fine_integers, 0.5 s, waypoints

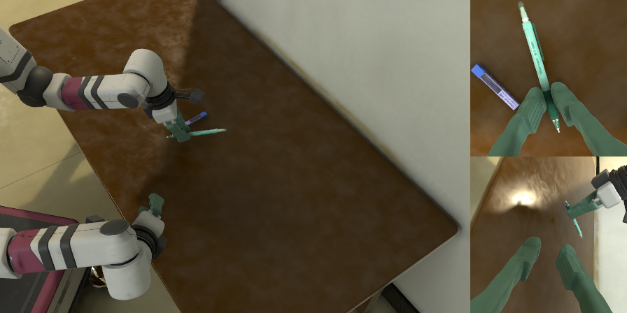R 501 46 106, -15 86 -48, 52 48 71, 21. L 493 297 46, 30 7 -95, 30 -95 2, 9. Camera 758 -432 934, -12 60 -79, 98 20 1
50051,4594,10632,-5563,-23432,-13115,2066,49256,29674,4603,-30404,-4684,-4812,863

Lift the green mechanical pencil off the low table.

50046,4635,10621,-5670,-23378,-13067,2066,48585,27234,5621,-31356,4478,-5829,22
